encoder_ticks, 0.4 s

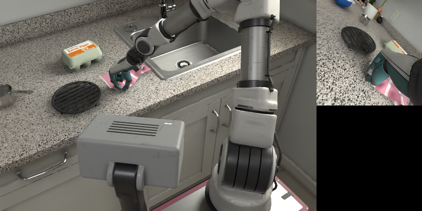R joints 44 39 58 117 -40 12 -5, 829 -14 926, 1 1 -100, 75 66 1, 0, tips 16 37 121, 17 55 122, 6 43 70, -10 40 63. Camera -6 271 1625, 65 -34 -68, -49 -87 -4
2550,2492,2707,3378,1587,2184,1987,0,16,37,121,17,55,122,6,43,70,-10,40,63

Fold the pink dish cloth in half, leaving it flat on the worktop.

2534,2495,2695,3370,1585,2181,1992,0,16,43,120,18,50,121,6,43,65,-10,41,59
